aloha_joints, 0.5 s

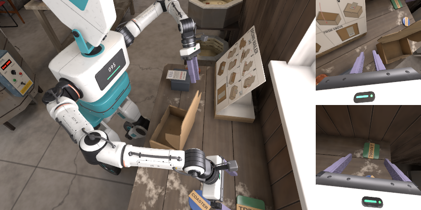R joints 97 23 -101 44 95 -53 9, 777 -225 894, 57 13 -81, 23 -97 0, 128. L joints 128 66 -117 118 104 -62 47, 470 216 941, 36 -34 -87, -11 -94 32, 33. Torso joints 248. Base. Camera 664 -472 1634, -33 52 -79, 89 45 -7
[2.242, 1.151, -2.033, 2.068, 1.814, -1.078, 0.818, 0.26, 1.693, 0.404, -1.764, 0.770, 1.662, -0.928, 0.155, 1.00, 0.248, 0.000, 0.000, 0.000]

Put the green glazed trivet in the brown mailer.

[2.246, 1.155, -2.032, 2.073, 1.814, -1.081, 0.820, 0.26, 1.698, 0.412, -1.766, 0.787, 1.659, -0.928, 0.164, 1.00, 0.248, 0.100, 0.000, 0.000]
